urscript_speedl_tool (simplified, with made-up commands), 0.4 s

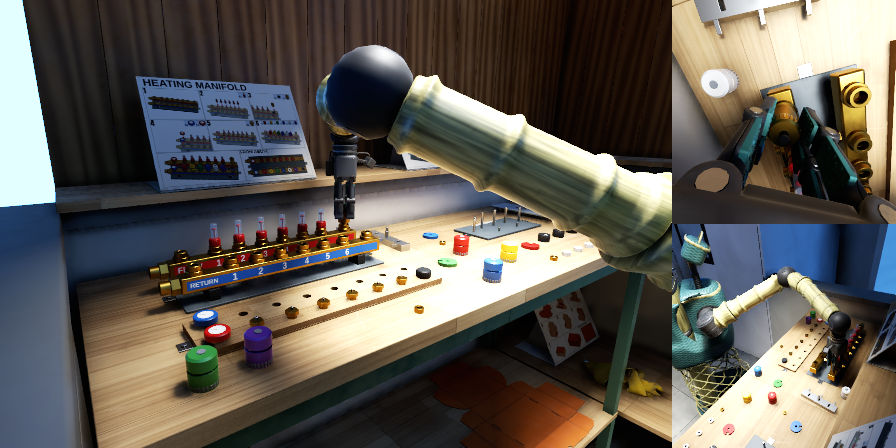R 22 221 1022, 0 100 0, 5 0 -100, 29. Base. Camera 1218, 0 25 97, 100 0 0

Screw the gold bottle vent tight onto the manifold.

speedl(in_tool([0.001, 0.001, 0.001, 0.00, 0.01, 0.33]), a=5)
rq_move(255)
set_base([0.000, 0.000, 0.000])
